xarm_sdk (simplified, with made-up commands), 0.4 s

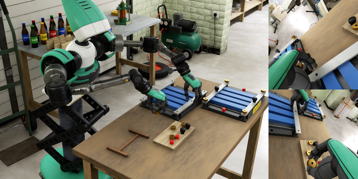R 603 -163 121, 1 0 -100, 76 65 1, 16, tips 15 32 124, 24 61 125, 6 64 125, -10 43 56, -22 42 51. L 681 131 59, 0 1 -100, -97 23 0, 32, tips 15 -23 124, 24 -70 125, 6 -70 126, -10 -40 63, -22 -40 56. Base. Camera 1131 -1456 940, -40 80 -45, 90 44 0
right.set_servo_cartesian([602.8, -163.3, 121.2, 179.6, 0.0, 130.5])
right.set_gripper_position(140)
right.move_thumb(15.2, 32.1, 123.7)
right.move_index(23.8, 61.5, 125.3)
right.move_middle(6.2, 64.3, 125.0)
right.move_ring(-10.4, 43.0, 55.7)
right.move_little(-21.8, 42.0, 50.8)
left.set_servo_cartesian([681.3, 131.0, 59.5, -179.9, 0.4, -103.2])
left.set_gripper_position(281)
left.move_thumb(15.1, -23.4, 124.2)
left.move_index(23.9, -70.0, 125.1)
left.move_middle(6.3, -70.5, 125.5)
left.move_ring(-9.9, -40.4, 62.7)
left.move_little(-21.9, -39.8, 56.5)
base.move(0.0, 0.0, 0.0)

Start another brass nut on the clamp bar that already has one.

right.set_servo_cartesian([512.3, -131.1, 122.6, 179.8, -0.6, 143.6])
right.set_gripper_position(6)
right.move_thumb(16.6, 49.8, 117.8)
right.move_index(21.7, 51.1, 121.9)
right.move_middle(5.5, 54.7, 120.9)
right.move_ring(-10.5, 42.7, 55.8)
right.move_little(-21.4, 42.1, 50.6)
left.set_servo_cartesian([679.4, 59.4, 84.1, -180.0, 0.3, -114.6])
left.set_gripper_position(300)
left.move_thumb(15.1, -22.4, 124.0)
left.move_index(23.9, -71.0, 125.1)
left.move_middle(6.2, -71.6, 125.4)
left.move_ring(-9.9, -40.9, 65.0)
left.move_little(-21.7, -39.7, 58.2)
